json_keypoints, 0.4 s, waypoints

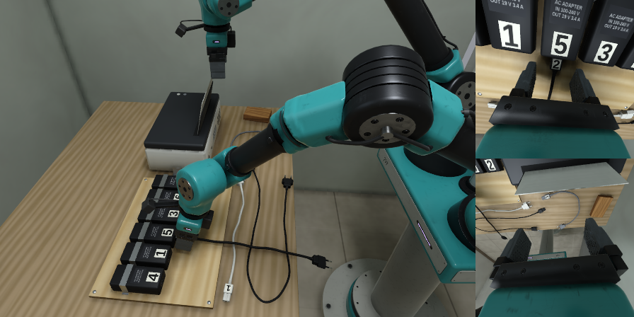R 686 -233 308, 0 0 -100, 0 -100 0, 94. L 760 146 42, 26 -2 -96, -11 -99 -1, 60. Camera 621 624 695, 2 -76 -65, -100 -1 -2
{"right": {"points": [685.9, -233.4, 428.3, 685.9, -176.3, 308.3, 685.9, -290.3, 308.2]}, "left": {"points": [728.2, 147.7, 157.6, 755.5, 105.8, 41.4, 763.9, 185.2, 42.2]}}

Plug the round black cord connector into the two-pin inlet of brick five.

{"right": {"points": [685.8, -233.4, 428.3, 685.9, -176.3, 308.4, 685.9, -290.3, 308.3]}, "left": {"points": [708.3, 147.9, 217.6, 733.6, 88.7, 101.4, 745.7, 202.1, 102.2]}}
